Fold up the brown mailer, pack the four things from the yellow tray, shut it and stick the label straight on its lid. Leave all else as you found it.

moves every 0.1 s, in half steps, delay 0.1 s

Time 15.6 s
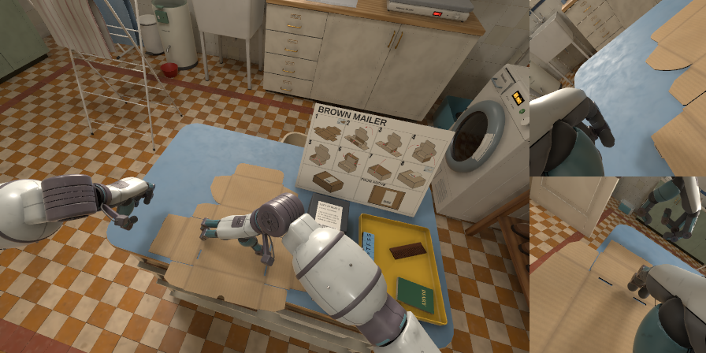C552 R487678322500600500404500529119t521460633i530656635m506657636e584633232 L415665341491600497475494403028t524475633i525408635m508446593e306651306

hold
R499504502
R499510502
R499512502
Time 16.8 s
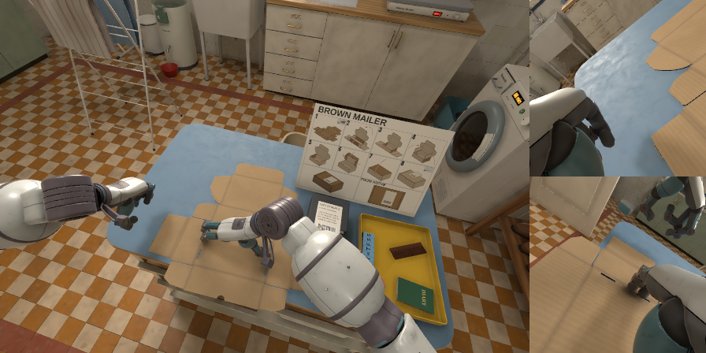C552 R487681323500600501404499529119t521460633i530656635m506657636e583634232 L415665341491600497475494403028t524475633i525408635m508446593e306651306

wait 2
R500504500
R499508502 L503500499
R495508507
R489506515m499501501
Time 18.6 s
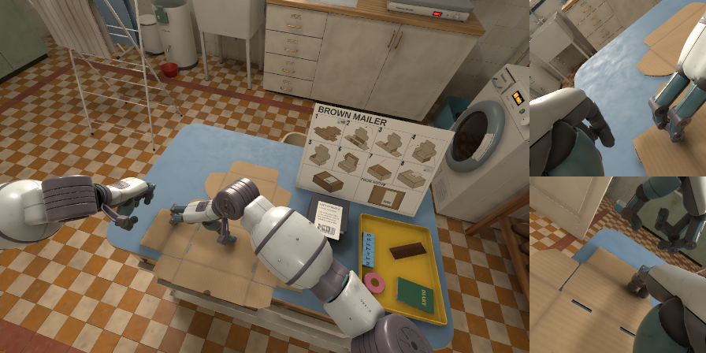C552 R460681337499600500405499530119t521460633i530656635m506656635e568644257 L416665340491600497475494403028t524475633i525408635m508446593e307651306

R469504546499502497500
R473506547
R479506548
R483506549m499499501
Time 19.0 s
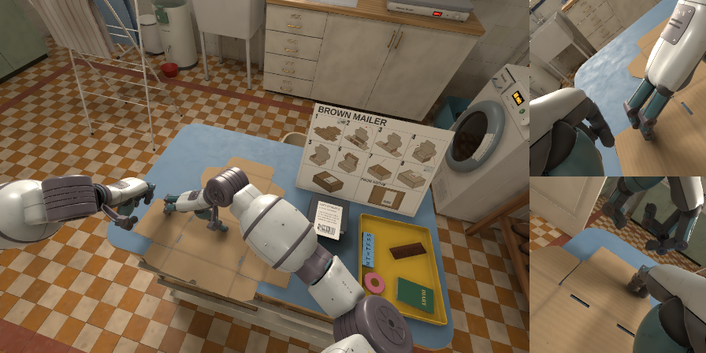C552 R453681346499600500405499531119t522460633i530656635m506657635e561645265 L416665340491600497475494403028t524475633i525408635m508446593e307651306

R487504549
R491506546e477490534
R492506544
R495506541m499499501
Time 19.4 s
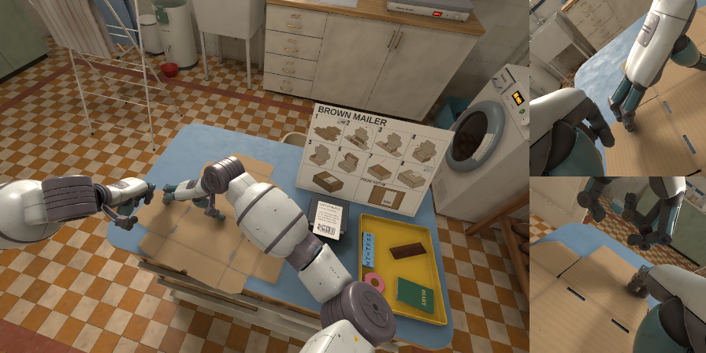C552 R450681355498600500405499531119t522460633i530656635m506656635e555645272 L416665340491600497475494403028t524475633i525408635m508446593e307651306

R495506537499502497500
R497506532m498499501
R498506519
Rt499501500m499498501
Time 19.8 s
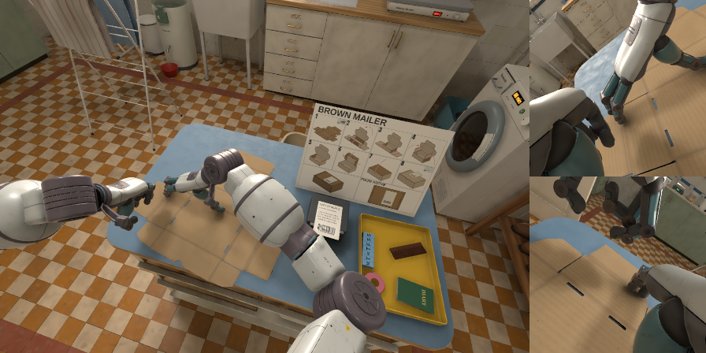C552 R449681362498600500405498531119t522460633i530656635m506657635e552644276 L416665340491600497475495403028t524475633i525408635m508446593e307651306

R501506503
hold
L499502502
hold
Re496490500 Le496492494
R499508502e494484498 L500502500e494486489
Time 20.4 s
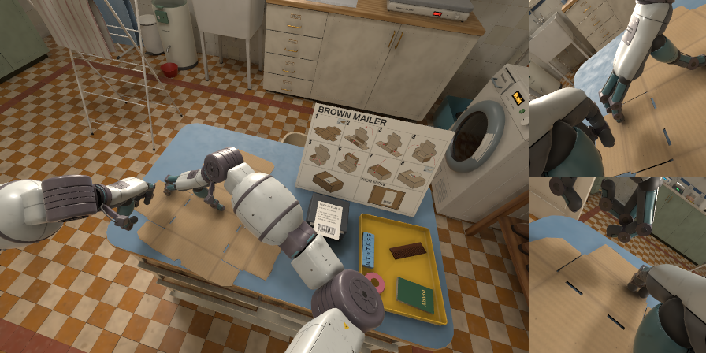C552 R449681363498600500405498531119t521460633i530656635m506657635e551644277 L416665341491600497475494403028t524475633i525408635m508446593e307651306

Rm499498502e493480497 Le493480486
Re493480495 L500506500e492478483
Rt501500500e492476492 Le490472483
R500510500e491474492 Le489468480
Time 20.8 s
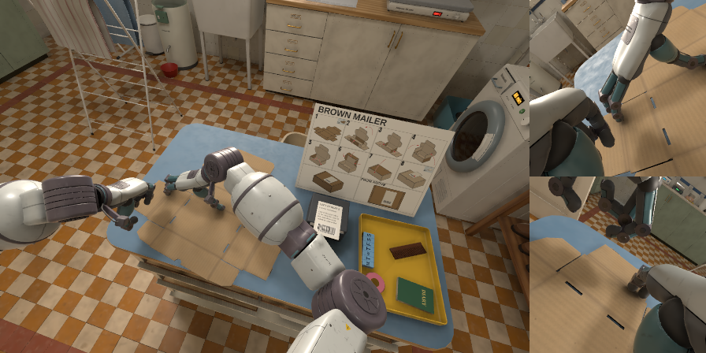C552 R449681363498600500405498531119t521460633i530656635m506656635e550641276 L416665341491600497475494403028t524475633i525408635m508446593e305648304

Re489472491 Le490466478
Re488470493 Le490466478
Re490470493 Le491466481
R500508500e490472493 Le493468482
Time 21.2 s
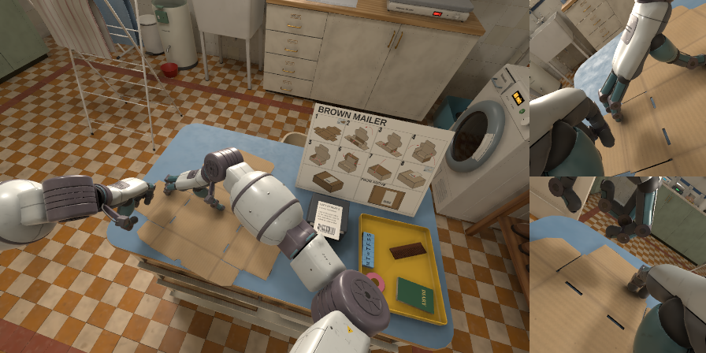C552 R449681363498600501405498531119t521460633i530656635m506656636e549635274 L416665341491600497475494403028t524475633i525408635m508446593e304641300

Re489474495 L500500500e494470484
Re491478496 L499498502e495474487
R500506500m499499501e493482497 Le496480489
Re494488499 L500498500
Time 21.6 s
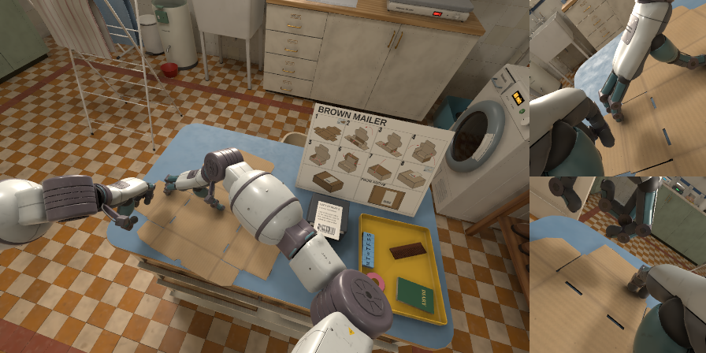C552 R449681364498600501405498531119t521460633i530656635m506656636e547630272 L416665341491600496475494403028t524475633i525408635m508446593e303635297

L499498502
L499500502
hold
hold
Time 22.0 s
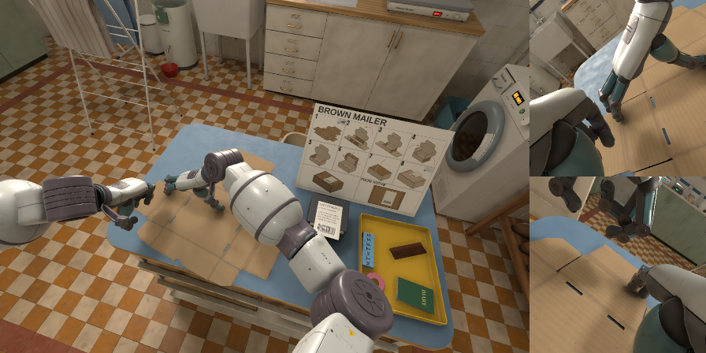C552 R449681363498600501405498531119t521460633i530656635m505656636e547628271 L416665340491600496475494403028t524475633i525408635m508446593e302633296

R502498501498500495500t500501501i500498502m500497502 L503500497502502501500
R502488501499500493500t500504505i500494505m500494505 L510502491
R503478499t500508508i500491508m501491508 L515502485502504501500
R506470496499502497500t500510508i500489508m500488509 L516502483500506500500
R516470489499504497500t500510507i500489508m500489508 L518504479500506500500
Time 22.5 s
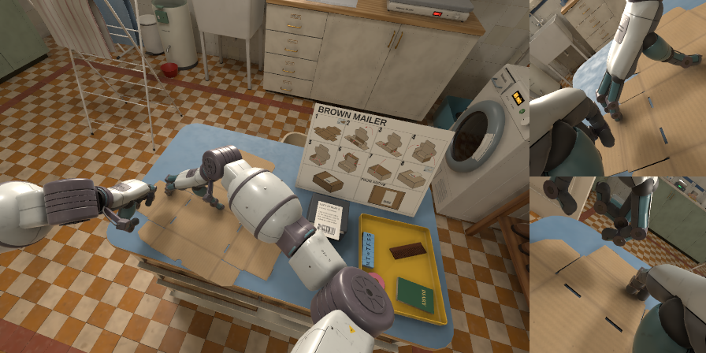C552 R450679363501600500405501531119t521464638i530650640m506651640e547627272 L417666339491600498474495404028t524475633i525408635m508446593e303634296

R525476483498506499500i500489508m500489508 L518506477500506500500
R534484476498508499500t500504502i500489507m500489507 L521508476500506500500
R538488473500510500500t500503501i500489506m500489506 L521508476500506500500
R539492471500510500500t500503502i500489505m500489504 L522508475500508500500
